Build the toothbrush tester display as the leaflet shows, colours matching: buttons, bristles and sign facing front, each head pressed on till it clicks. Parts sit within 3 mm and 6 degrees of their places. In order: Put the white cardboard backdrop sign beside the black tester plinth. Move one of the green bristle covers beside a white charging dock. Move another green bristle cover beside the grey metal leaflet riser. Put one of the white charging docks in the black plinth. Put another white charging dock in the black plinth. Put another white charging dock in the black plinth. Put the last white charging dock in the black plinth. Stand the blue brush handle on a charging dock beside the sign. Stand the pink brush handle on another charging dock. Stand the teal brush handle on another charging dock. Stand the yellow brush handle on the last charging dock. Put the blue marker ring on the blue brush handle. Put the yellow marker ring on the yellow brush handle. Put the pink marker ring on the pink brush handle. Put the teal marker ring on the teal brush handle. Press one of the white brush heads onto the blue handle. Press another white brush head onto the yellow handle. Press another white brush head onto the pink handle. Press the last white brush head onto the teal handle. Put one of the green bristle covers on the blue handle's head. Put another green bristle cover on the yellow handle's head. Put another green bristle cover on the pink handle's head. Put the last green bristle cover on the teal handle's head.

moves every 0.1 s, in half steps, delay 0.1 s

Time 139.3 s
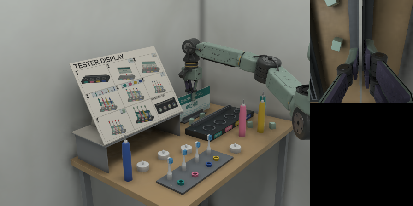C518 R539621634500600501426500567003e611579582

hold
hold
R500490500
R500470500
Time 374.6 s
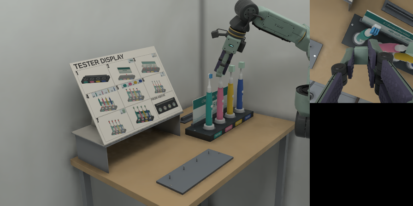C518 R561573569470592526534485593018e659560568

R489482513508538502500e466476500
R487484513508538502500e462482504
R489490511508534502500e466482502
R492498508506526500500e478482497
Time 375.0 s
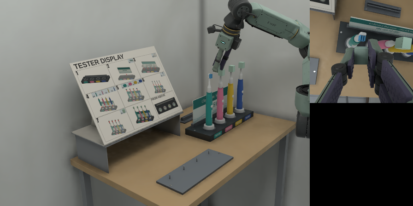C518 R559569572477590538558481579018e651556569

R494506506504518500500
R496510504502510500500
hold
hold
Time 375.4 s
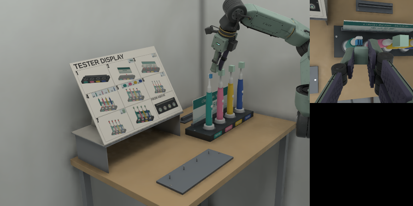C518 R557571573482589543567479571018e648553568

hold
R492504504500502500500
R482506509500504500500
R481510511500504500500
R485510511
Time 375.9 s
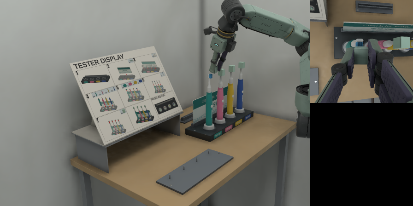C518 R556571574483589543568479571018e647552568

R490508508
R494506508
R496504508
R498502508
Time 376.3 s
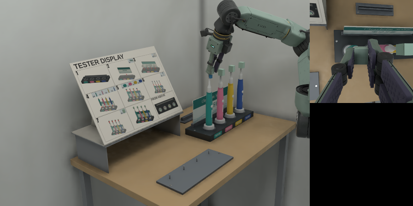C518 R553573576483589543568479570018e645553569

hold
R500502502
R500504500
R500508500
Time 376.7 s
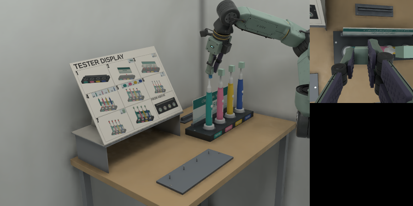C518 R553573577483589543568479570018e645553569

hold
hold
hold
R500500502486500501500
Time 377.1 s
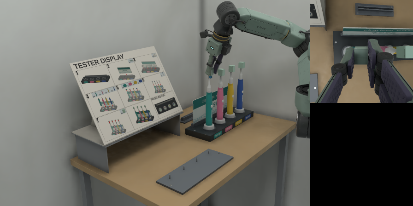C518 R553574577483589543568479570018e646553569

R500502504474500501500
R500506508466500502500
R500510506468500502500
R500514504476500501500
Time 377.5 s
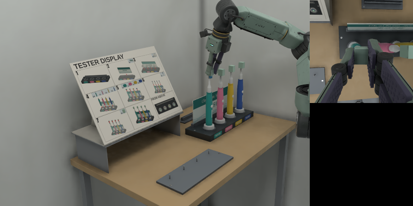C518 R553575578482594529568490572018e645556572

R500516502488500501500
R500518500496500500500
R500516500
hold
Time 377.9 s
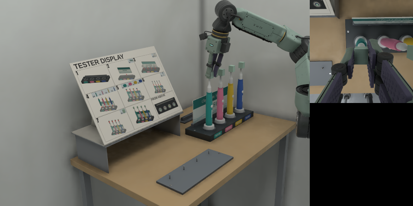C518 R553578578482597518568499573018e645560574

hold
hold
R500500500500500500518
hold
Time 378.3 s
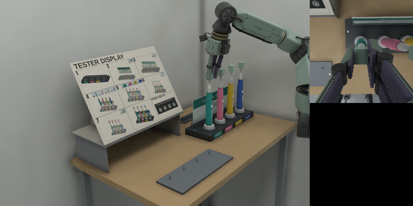C518 R553579578481597518568499573018e645561574

hold
hold
hold
hold
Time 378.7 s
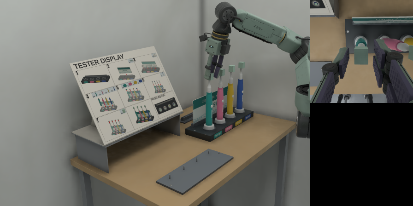C518 R553579578481597518568499573036e645561574

R500492500
R500474500
R510458492
R527452477
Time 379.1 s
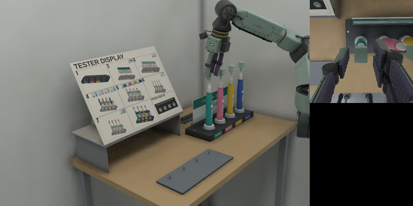C518 R553576578481597518568499573036e645560574

R548464458
R565482443
R575496434
R579502432498500500500e559518485
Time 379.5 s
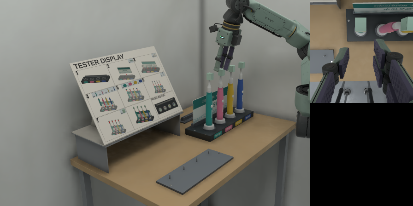C518 R564570569481596519568499573036e650557570

R575508434e553520487
R565514443
R550518455e545510482
R533522470e539506482
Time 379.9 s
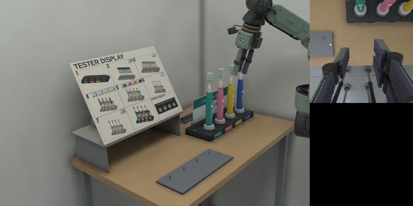C518 R578571556480596519568500573036e662560567

R515520485
hold
R502504498
hold
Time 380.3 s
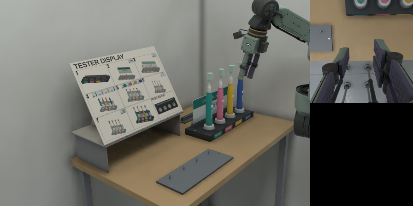C518 R581574553481597518568500573036e667561564

hold
hold
hold
hold
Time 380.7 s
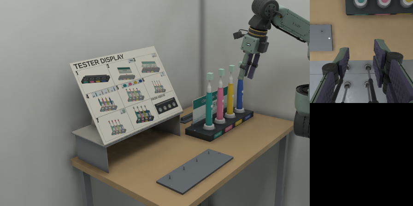C518 R581574553481597518568500573036e667561564

hold
hold
hold
hold
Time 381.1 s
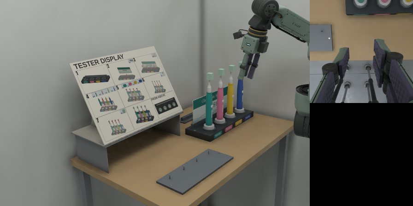C518 R581574553481597518568500573036e667561564

done
